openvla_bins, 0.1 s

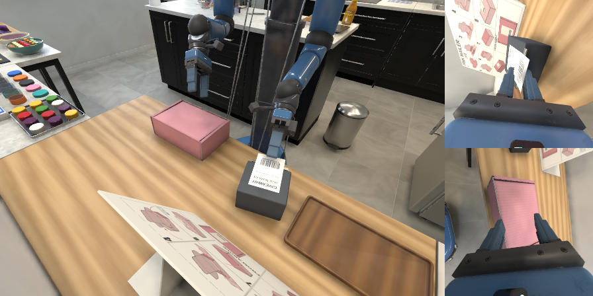R -82 -196 719, -1 100 -3, -46 -3 -89, 62. L 137 20 578, -31 89 -35, 13 40 91, 22. Base. Camera 1293, 2 -74 -68

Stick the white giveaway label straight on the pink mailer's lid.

128 128 128 128 128 128 169 128 128 128 128 128 128 56 128 128 128
